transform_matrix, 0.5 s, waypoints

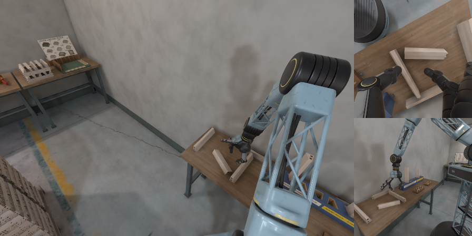R 626 -264 162, 8 10 -99, 98 16 10, 56, tips 0 -41 176, 30 125 157, 0 38 178, -30 124 157. Base. Camera 25 192 1021, 76 -10 -64, -13 -99 0
matrix: -0.164 0.983 0.081 0.626 0.982 0.155 0.104 -0.264 0.090 0.096 -0.991 0.162; gripper: 0.056; thumb: 0.000 -0.041 0.176; index: 0.030 0.125 0.157; middle: 0.000 0.038 0.178; ring: -0.030 0.124 0.157
base: 0.000 0.000 0.000

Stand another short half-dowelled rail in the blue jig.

matrix: -0.803 0.586 0.107 0.613 0.596 0.790 0.141 -0.259 -0.002 0.177 -0.984 0.130; index: 0.030 0.124 0.157; middle: 0.000 0.039 0.178; ring: -0.030 0.125 0.157
